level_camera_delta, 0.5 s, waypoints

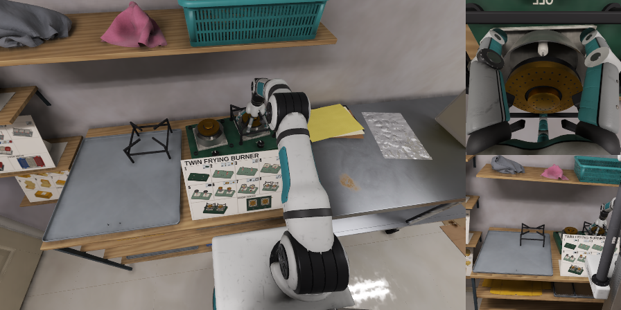R 113 780 812, -5 99 15, -78 -13 61, 158, tips 0 -92 145, 89 -29 145, 53 73 147, -51 70 147, -85 -28 147. Base. Camera 896, 0 81 59, 100 0 0

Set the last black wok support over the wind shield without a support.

R500488497502500500500t500504502i491503504m496495502r502497500l505502501 B500500500
